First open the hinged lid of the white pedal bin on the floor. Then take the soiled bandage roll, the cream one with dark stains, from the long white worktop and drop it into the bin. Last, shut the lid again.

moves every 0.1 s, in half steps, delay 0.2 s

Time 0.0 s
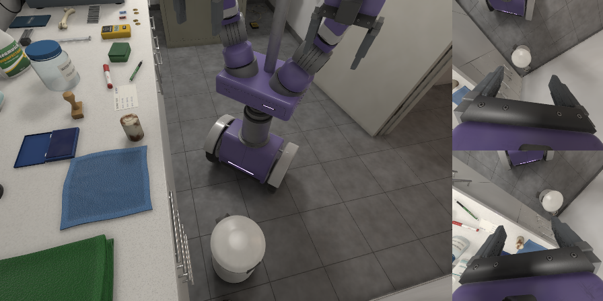C553 R485568397500600500585500448094e492545462 L559568366500600500586500448094e596541423

hold
R500506500 L500506500
R500518500e500518500 L500518500e500518500
R500534500e500536498 L500534500e500536500
R500548500e498542502 L500548500e500544502
R500552500e499540506 L500550500e503542504
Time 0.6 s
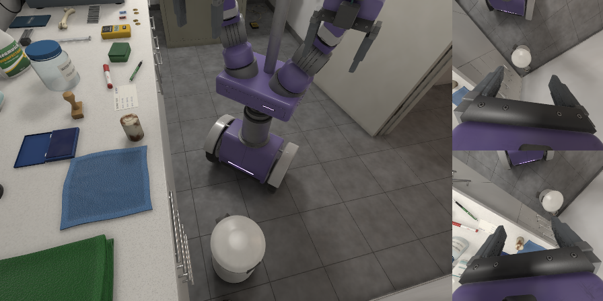C553 R485570397500600500585500448094e492546463 L559570366500600500586500448094e596542423

R500548502e499540504 L500548502e502542502
R500542500e500542500 L500542500e502542500
R500538498e500542498 L500540498e500542498
R500530500e503544493 L500532500e495542497
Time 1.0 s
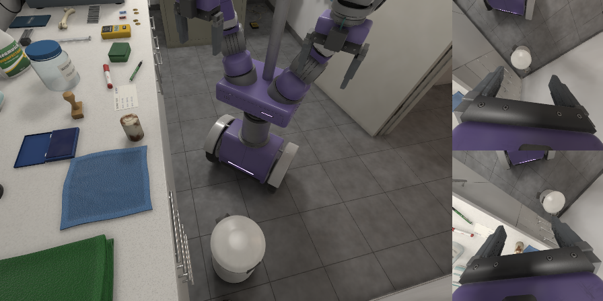C553 R485582397500600500585500448094e492555464 L559582366500600500585500448094e597552423

R500516500e504534491 L500516500e495530497
hold
R500500500
hold
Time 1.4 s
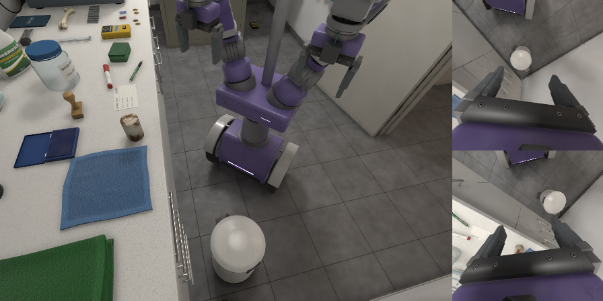C553 R485587397500600500585500448094e493564462 L559587366500600500586500448094e596560423

hold
L496514499499502496500
L491532496497502493500
L484558493496504489500
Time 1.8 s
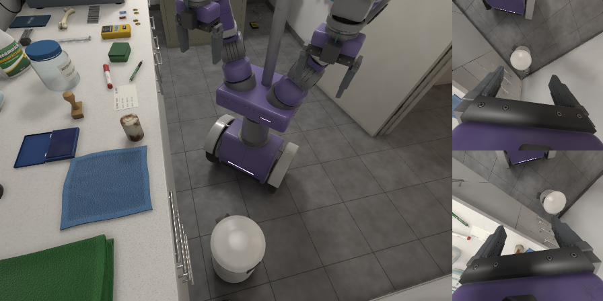C553 R485587397500600500585500448094e493564462 L559587366500600500585500448094e596560423

L478580492493506485500
L473592489492508481500
L471596489492508479500
L471600487490508481500
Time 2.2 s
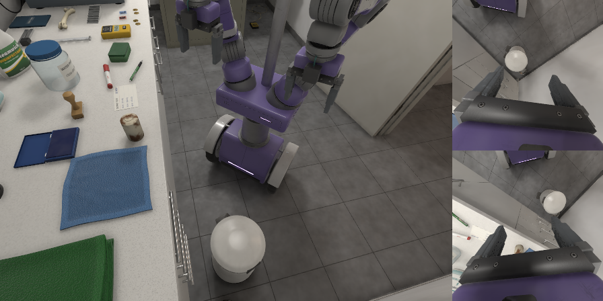C553 R485587397500600500585500448094e493564462 L555602364510599496583489445094e596560423

L471600489490508481500
L471598489490508481500
L470598490490508481500
L468598490490508481500
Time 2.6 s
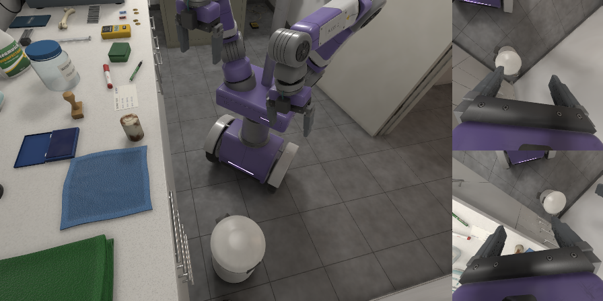C553 R485587397500600500585500448094e493564462 L549623362525596488577473442094e591561419

L468598490489508484500
L468598490489508484500
L468598492489510484500
L464598495489510486500
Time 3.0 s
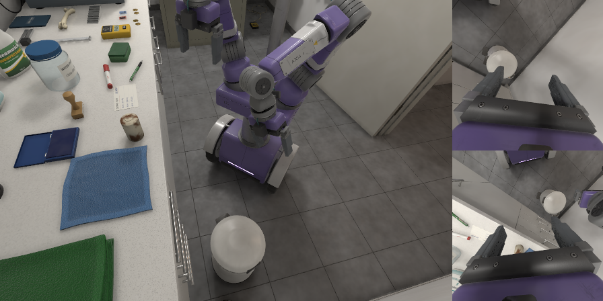C553 R485587397500600500585500448094e493564462 L542645359537591479568458440094e581565411

L464596495490510488500
L466596494490510488500
L467596496490510488500
L467598498488508488500
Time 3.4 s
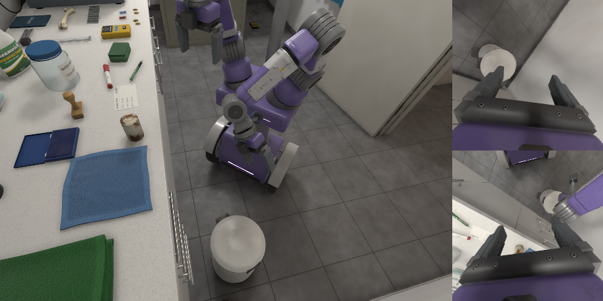C553 R485587397500600500585500448094e493564462 L535664358544585470560448439094e565573404

L465598500488510490500
L468598502488510490500e426572488
L468598502488510492500e429578491
L470600504489512494500e431580499
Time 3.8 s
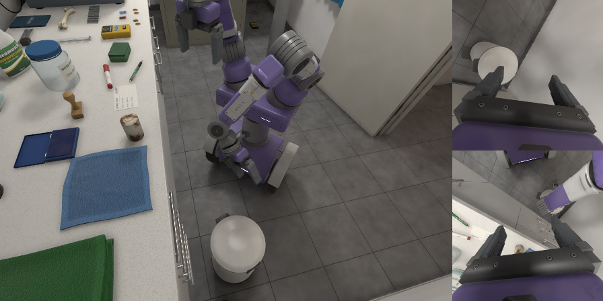C553 R485587397500600500585500448094e493564462 L527688357550576459549436440094e548586400

L471598506487512494500e434582506
L471600506487512496500
L471600506487512496500
L471600508487512498500
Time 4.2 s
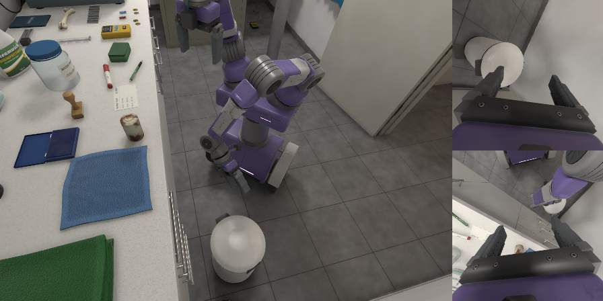C553 R485587397500600500585500448094e493564462 L521710358550569448540428443094e532604399

L473600507488512500500
L471600508488514502500
L471600508488514502500
L473596509489512504500
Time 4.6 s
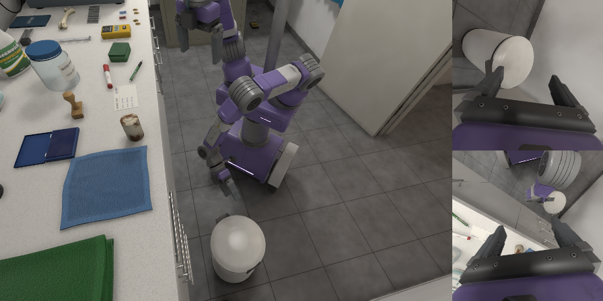C553 R485587397500600500585500448094e493564462 L514732360546563437534422447094e521625404

L475586509491512504500
L481564506493510503500
L489542504494508503500
L494520501
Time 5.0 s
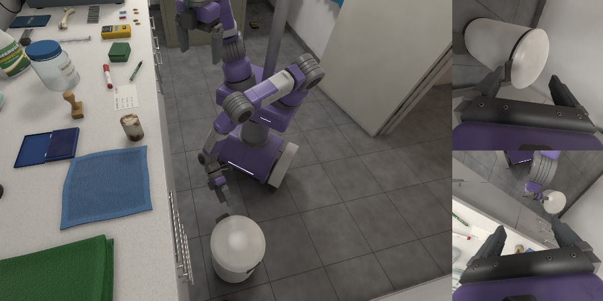C553 R485587397500600500585500448094e493564462 L509752362539559429531419450094e516647411

hold
hold
hold
hold
hold
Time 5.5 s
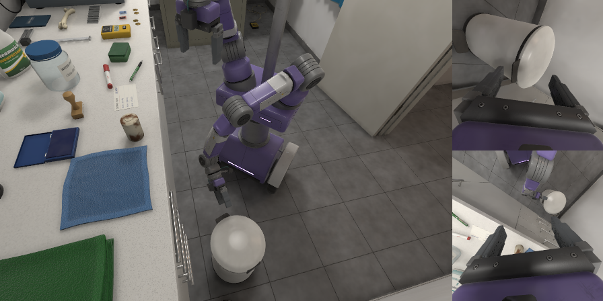C553 R485587397500600500585500448094e493564462 L508755362536558427531418451094e516653414

hold
L495514485498502500500
L489528465494504501500
L490538449492506501500
L493538440492508500500
L502526449
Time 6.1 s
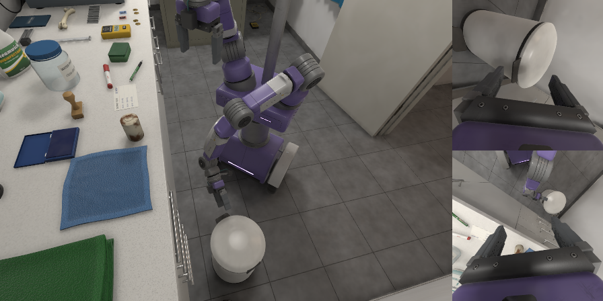C553 R485587397500600500585500448094e492564462 L507757359535557426531418452094e518658414

L513510463498502500500
L512494477
L510482486
L502462491e490450480
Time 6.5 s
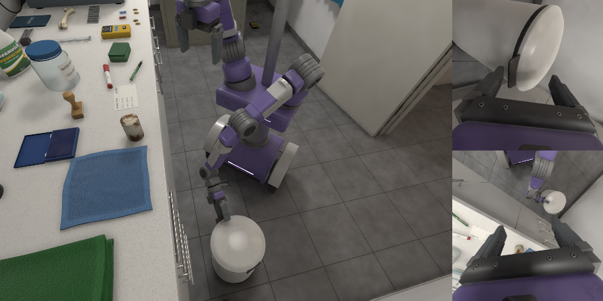C553 R485587397500600500585500448094e492564462 L507764347533553422529416455094e523669413

R498502498 L502444491500500502500
R490506492498500500500 L508426486505500503500
R476514482496500503500 L512412479509498504497
R455528466493500505500 L519404470511496506500
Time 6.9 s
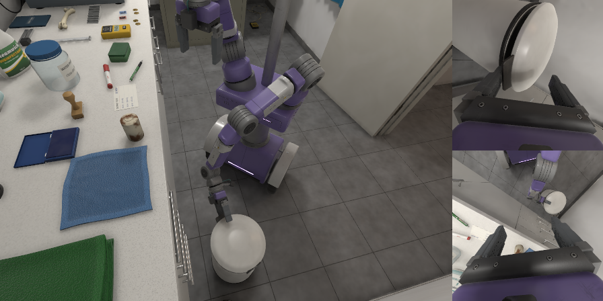C553 R485587397500600500585500448094e492564462 L508757345532554422530416454094e521659409

R436540451487502507495 L524406463513496506484
R420542444481502510500 L530410454515496505500
R413538441480500512492 L535414449516496507471
R409534440478500514500 L540422442516496507500
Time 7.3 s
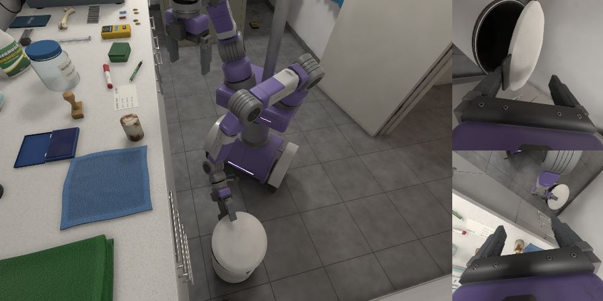C553 R478592391497600496585500448094e490566460 L511740341531561426533421449094e522634401

R407534440476502515500 L543432435516496507484
R410532444476502515500 L545442428513496506500
R417530449478502514500 L550452421511496502497
R438524461484502511500 L553466417506498499500
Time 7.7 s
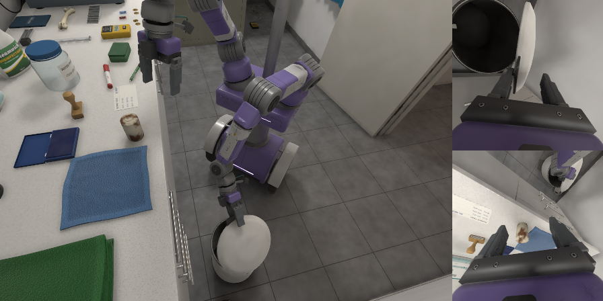C553 R457601377487597479585499447086e484570457 L520720328528572436539431439049e534616392

R461516475489502508500 L557476412504498497500
R481506487 L557486412
L555494414
R500500498498500500500 L544502431
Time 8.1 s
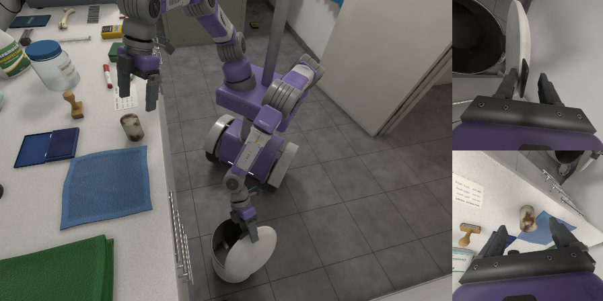C553 R443606369480593468584500446086e480573455 L530713312529575441541434436046e547614384

L531504451
L516502475
hold
hold
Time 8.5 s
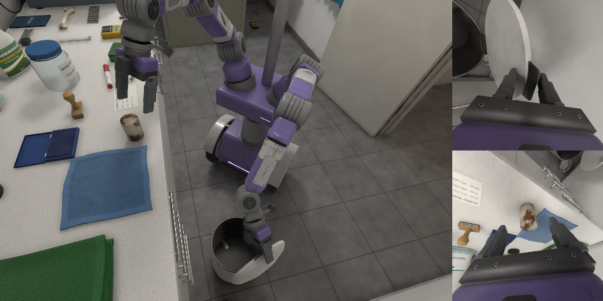C553 R442607368478592466584500446086e480573455 L541712295530575442541435436046e554621379

L498498502500498500500
hold
L500500500
R500502500
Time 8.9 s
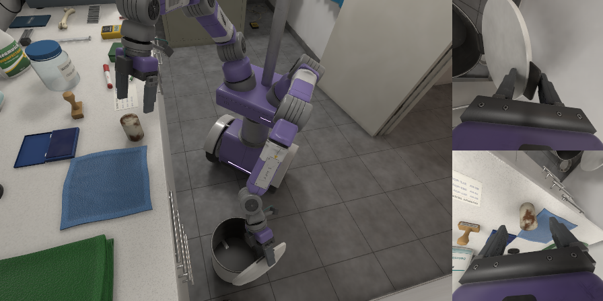C553 R442606368478592466584500446086e480573455 L542712294530575442541435437046e555621378

R494514491
R486530480
R480550469498500502500
R477562466
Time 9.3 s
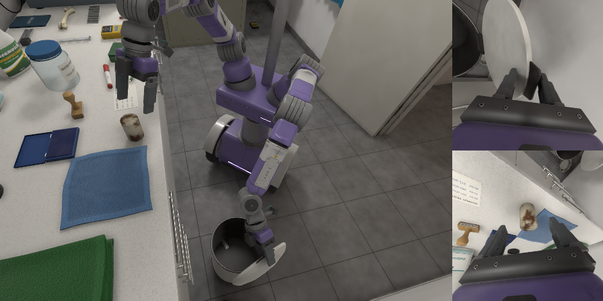C553 R442607368478592466584500446086e480573454 L542712294531575442541435437046e555621378

R482562471
R486552478498500500500
R491534487
R495520493
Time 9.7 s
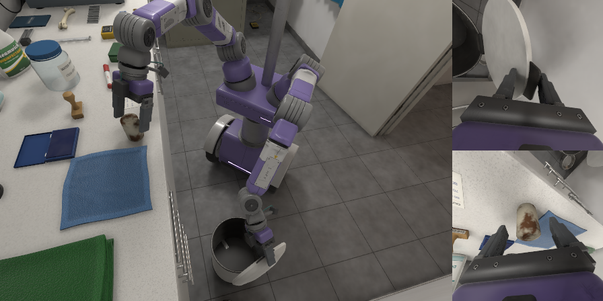C553 R437620360478591466584500446086e478579449 L542712294531575442541435437046e555621378

R497510496
hold
R500500500
R500500500500500500460
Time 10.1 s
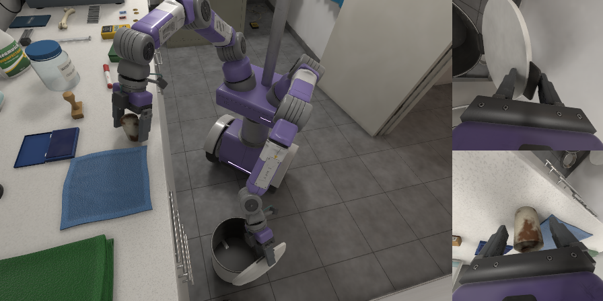C553 R436625358477591465584500446086e477580448 L542712294531575442541435437046e555621378

R500500500500500500460
R500500500500500500460
hold
R500500500500500500460
R500500500500500500471
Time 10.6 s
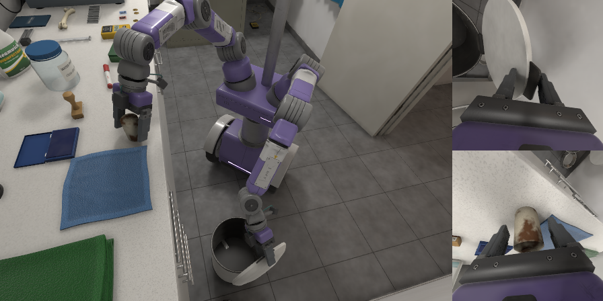C553 R436625358477591465584500446074e477580448 L542712294531575442541435437046e555621378

hold
hold
R500496500
R500486502
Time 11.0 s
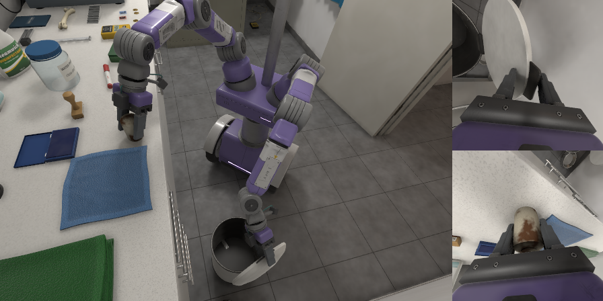C553 R436625358477591465584500446050e477580448 L542712294531575442541435437046e555621378

R503474504
R505454505
R505442507
R505450505
